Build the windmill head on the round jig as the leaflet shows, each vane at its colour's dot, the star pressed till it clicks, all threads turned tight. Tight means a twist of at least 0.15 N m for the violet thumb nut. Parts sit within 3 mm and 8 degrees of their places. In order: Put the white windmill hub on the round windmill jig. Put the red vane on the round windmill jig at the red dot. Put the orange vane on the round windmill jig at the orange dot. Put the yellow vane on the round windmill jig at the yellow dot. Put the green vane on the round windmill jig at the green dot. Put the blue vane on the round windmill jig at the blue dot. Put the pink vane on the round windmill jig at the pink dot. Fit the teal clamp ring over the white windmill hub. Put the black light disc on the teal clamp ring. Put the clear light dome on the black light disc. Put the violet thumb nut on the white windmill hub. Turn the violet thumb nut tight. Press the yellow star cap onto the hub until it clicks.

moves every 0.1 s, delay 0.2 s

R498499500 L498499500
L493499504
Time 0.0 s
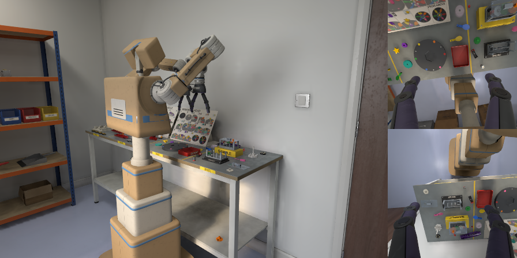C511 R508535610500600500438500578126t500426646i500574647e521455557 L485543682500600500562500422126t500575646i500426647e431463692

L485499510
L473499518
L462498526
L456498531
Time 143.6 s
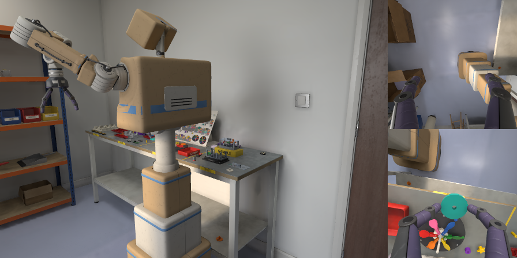C511 R432592681500600500420500560051t500470646i500537646e478545632 L344525540500600500570500571126t500575646i500426647e352450488

R538499533500502500500
R539498533
R538499532501502500500
R537500530
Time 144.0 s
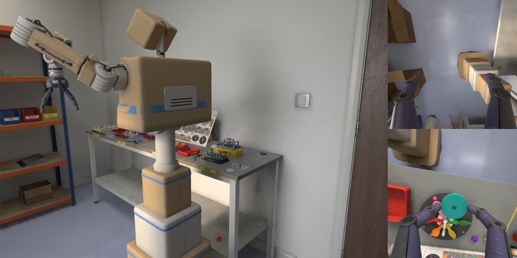C511 R447592694500600499421500562051t500470646i500537646e483544638 L344524541500600500570500571126t500575646i500426647e352450488

R533501527
R525501521500501500500
R516501513
R510501507
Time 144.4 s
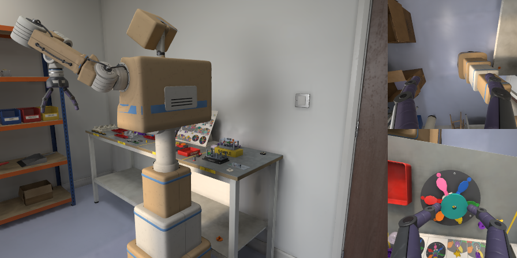C511 R461593706500600500422500563051t500470646i500537646e489542644 L344524541500600500570500571126t500575646i500426647e352450488

hold
hold
hold
hold
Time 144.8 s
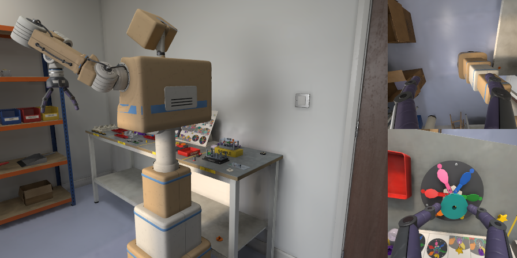C511 R464594709500600499423500563051t500470646i500537646e490540647 L344524541500600500570500571126t500575646i500426647e352450488

hold
R501499498
hold
hold
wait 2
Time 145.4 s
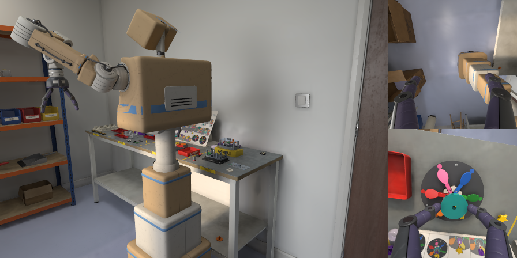C511 R464594709500600500423500563051t500470646i500537646e490541646 L344524541500600500570500571126t500575646i500426647e352450488

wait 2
R501499498
hold
R502500498
R503500497
R503502497
R501503498
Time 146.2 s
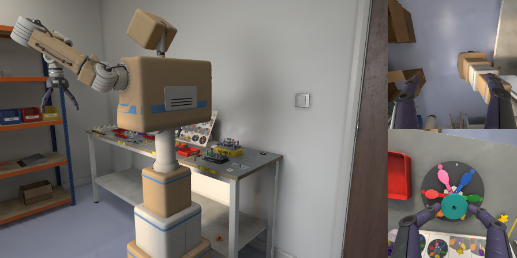C511 R464594709500600500423500563051t500470646i500537646e491541646 L344524541500600500570500571126t500575646i500426647e352450488

R501504499
R501504500
R501504499
R501503499
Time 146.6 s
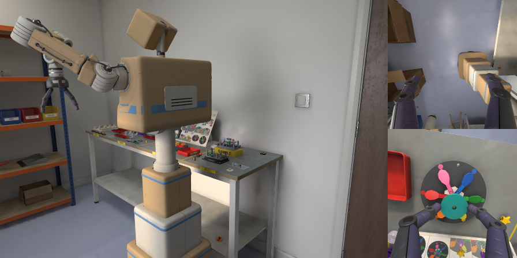C511 R465596708500600500423500563051t500470646i500537646e491542645 L344524541500600500570500571126t500575646i500426647e352450488

R501504499
R501504499
R501504499
R501504499
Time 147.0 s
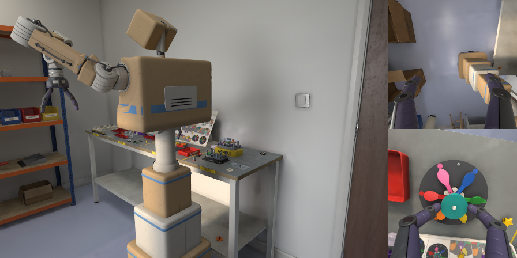C511 R465598708500600500423500563051t500470646i500537646e491542645 L344524541500600500570500571126t500575646i500426647e352450488

R500504499
R500504499
R501504499
R501504499
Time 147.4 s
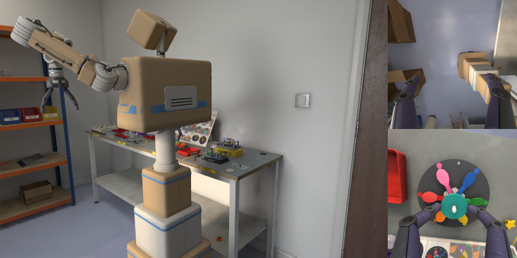C511 R465601708500600500423500563051t500470646i500537646e491542645 L344524541500600500570500571126t500575646i500426647e352450488

R501504499
R501504499
R501504499
R501504499
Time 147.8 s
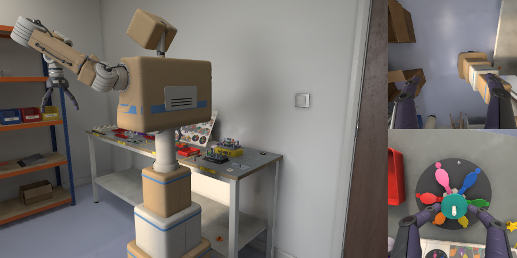C511 R465603708500600500423500563051t500470646i500537646e491542645 L344524541500600500570500571126t500575646i500426647e352450488

R501504499
R501504499
R501504499
R501503499
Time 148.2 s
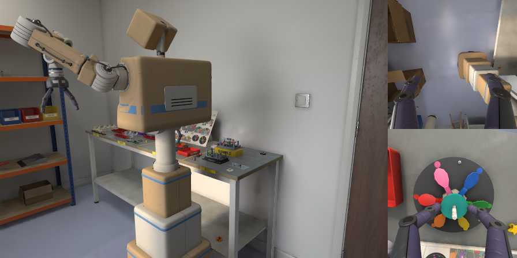C511 R465605708500600499423500563051t500470646i500537646e491541645 L344524541500600500570500571126t500575646i500426647e352450488

R501503498
R501503499
R501502499
R501501499
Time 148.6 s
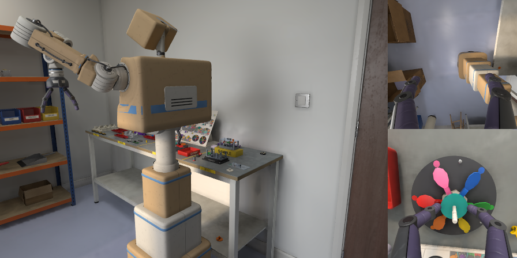C511 R465607708500600500423500563051t500470646i500537646e491541646 L344524541500600500570500571126t500575646i500426647e352450488

R501501498
hold
hold
hold
Rt500502500i500496500
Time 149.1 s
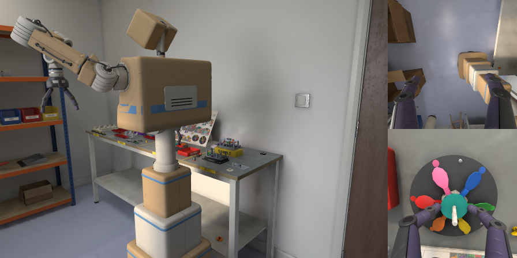C511 R465608708500600500423500563052t500469646i500537646e491541646 L344524541500600500570500571126t500575646i500426647e352450488

Rt500501500i500500501
Rt500498500i500502500
R501501499t500496500i500504500
Rt500497500i500503500
hold
Rt500498500i500503500
hold
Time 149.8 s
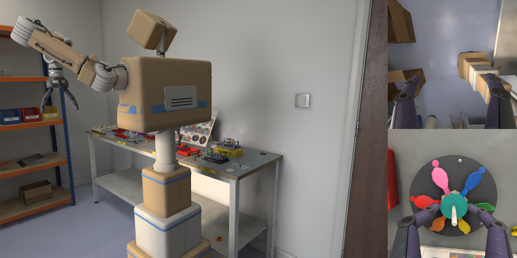C511 R464608708500600500423500563056t500467646i500539646e491541646 L344524541500600500570500571126t500575646i500426647e352450488

R501498498t500498500i500503500
R501495498501500500500i500503500
R501487498504500501500t500498500
R502478498508500503500t500496500i500497500
R504469497510500504500i500496501
R508462496508500504500
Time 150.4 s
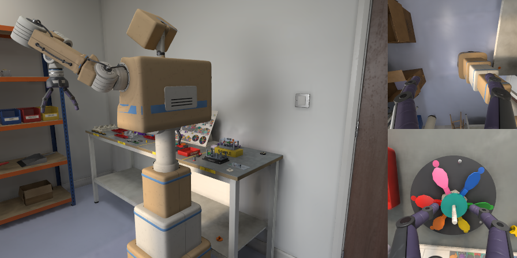C511 R464608708500600501423499563060t500465646i500542646e491543644 L344524541500600500570500571126t500575646i500426647e352450488

R516461494507499503500t500505501i500495501
R526465492507499502500t500505500i500495500
R537471489507498500500i500495500
R546477486507498499500t500501500i500499500
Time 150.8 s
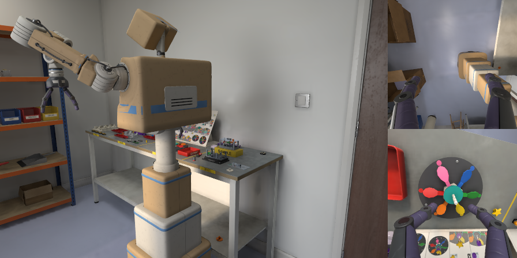C511 R466594708494599513423487562061t500462646i500539647e495550637 L344524541500600500570500571126t500575646i500426647e352450488

R551483485507498498500t500504499i500494499
R554486484508498497500t500501500i500497500
R554489484508497496500t500503500i500495499
R555492484507498495500t500499501i500500501
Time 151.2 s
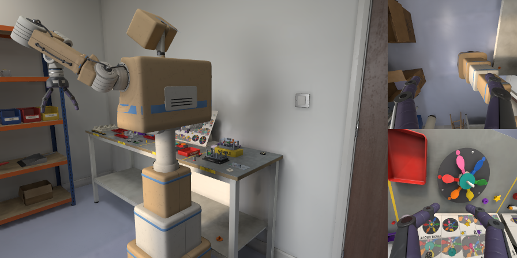C511 R485583702494596525421479558051t500467646i500534647e503556628 L344524541500600500570500571126t500575646i500426647e352450488

R555493484506498494500
R556494484504498492500i500501500
R555494485502498492500
R556495485502499491500
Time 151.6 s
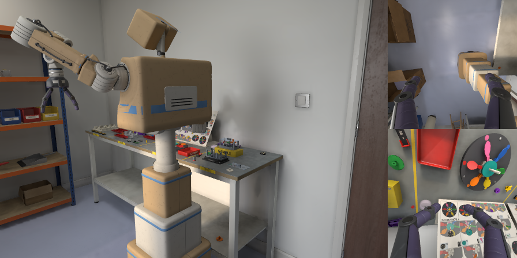C511 R507579695498593535418478553047t500468646i500531647e508560617 L344524541500600500570500571126t500575646i500426647e352450488

R557494484501499491500
R557494484501499490500
R556494484500499491500
R556494484498499491500
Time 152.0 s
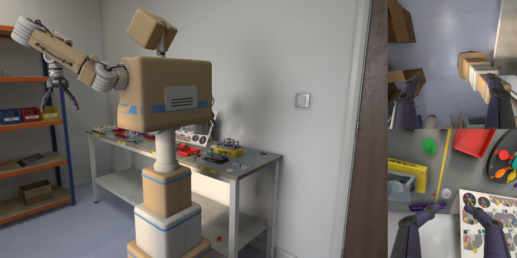C511 R529577689507592538415486550047t500468646i500531646e512561612 L344524541500600500570500571126t500575646i500426647e352450488

R556494484497499491500
R556494485497499491500
R556494485497499491500
R556494485495499492500
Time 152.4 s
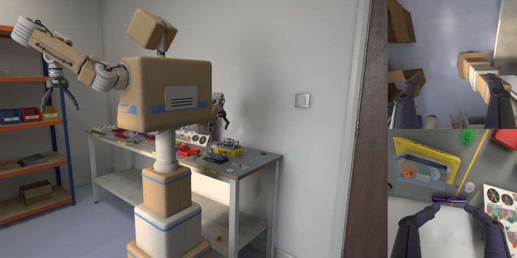C511 R551575682517591537413497548047t500468646i500531646e516561612 L344524541500600500570500571126t500575646i500426647e352450488

R557494485492499496500
R558494485488498500500
R557495486486498504500
R557498486486498506500
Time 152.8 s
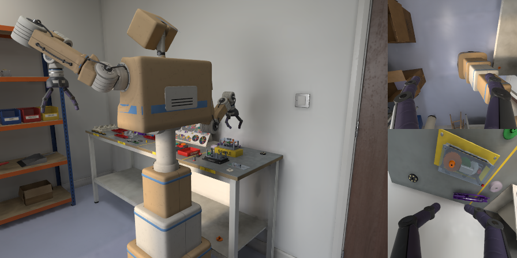C511 R574573676524592531412508546047t500468646i500531646e525559616 L344524541500600500570500571126t500575646i500426647e352450488

R555502485487498507500
R555505485488498508500
R553507486489498509500
R547508487490497510500
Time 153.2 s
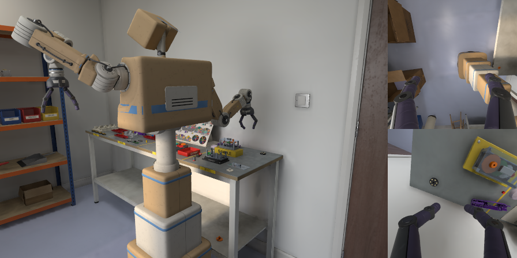C511 R594573670517597516410509542047t500468646i500531646e542550625 L344524541500600500570500571126t500575646i500426647e352450488

R535506490493498508500
R523503493497499503500
R514501495499499500500
hold
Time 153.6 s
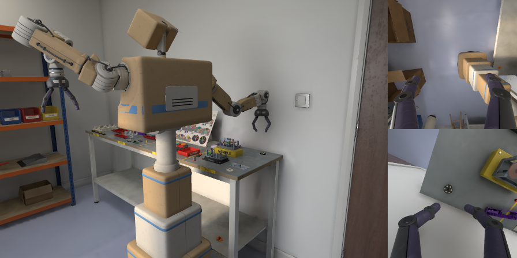C511 R615577664500600501407500538047t500468646i500531646e559535629 L344524541500600500570500571126t500575646i500426647e352450488

L500499498
hold
hold
R500501499 L500501498
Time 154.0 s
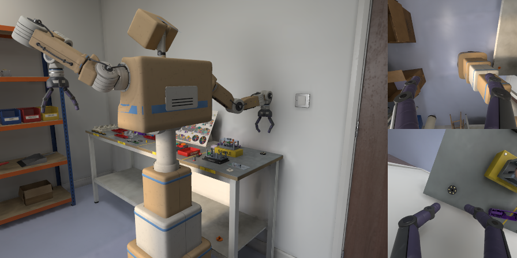C511 R618578663500600500407500537047t500468646i500531646e562532629 L344524541500600500570500571126t500575646i500426647e352450488

R500506499e500507500 L500506498e500507500
R500513499e500516500 L500514498e500515500
R500521498e500522500 L500522498e500522500
R500526498e500523500 L500527499e498525500
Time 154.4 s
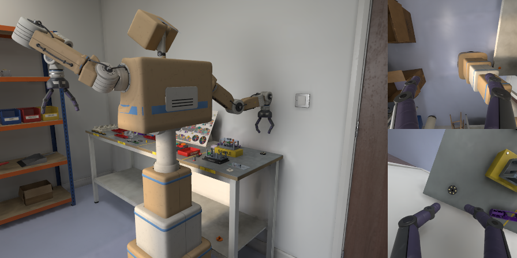C511 R619580663500600499407500537047t500468646i500531646e562533628 L344526541500600500570500571126t500575646i500426647e351451488

R500525499e500522500 L500526498e498524500
R500521499e500521500 L500522498e499522500
R500519498e501520500 L500519498e500521500
R500519498e501521500 L500520499e500521500
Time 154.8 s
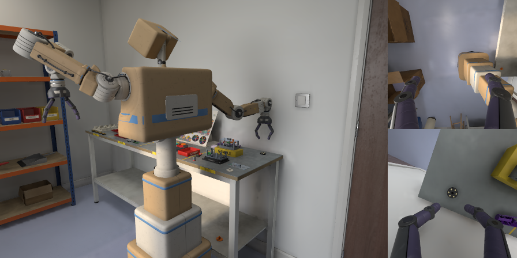C511 R619591663500600499407500537047t500468646i500531646e562542628 L344537541500600500570500571126t500575646i500426647e351460488

R500520499e500522500 L500521498e500522500
R500520499e500522501 L500521498e500522500
R500518499e501521501 L500519499e500521500
R500515499e501520502 L500515499e502519501
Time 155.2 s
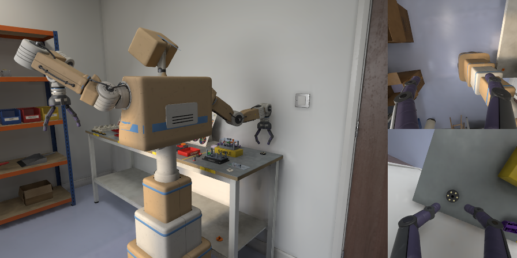C511 R619600663500600499407500537047t500468646i500531646e562551628 L344546541500600500570500571126t500575646i500426647e351470488

R500507499 L500507498
hold
hold
hold
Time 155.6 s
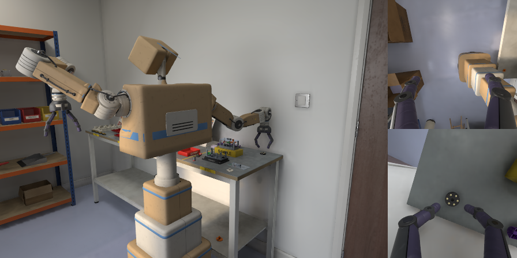C511 R618605663500600499407500537047t500468646i500531646e562558629 L344551541500600500570500571126t500575646i500426647e351477488

L500500499
hold
R500499499
R500500499
hold
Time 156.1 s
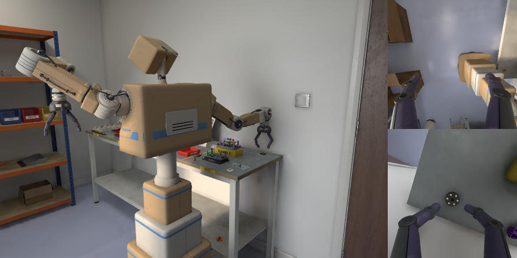C511 R618605663500600499407500537047t500468646i500531646e562558629 L344551541500600500570500571126t500575646i500426647e351477488

hold
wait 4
R500501499
R500504499
R500508499
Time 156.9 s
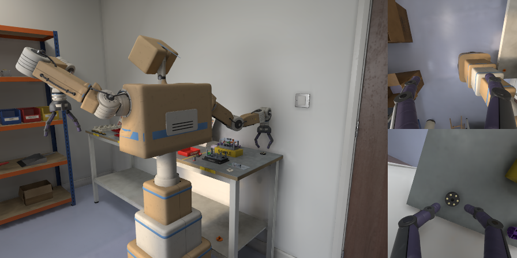C511 R618605663500600500407500537047t500468646i500531646e562558629 L344551541500600500570500571126t500575646i500426647e351477488

R500511499
R500514498
R500515498
R500513499
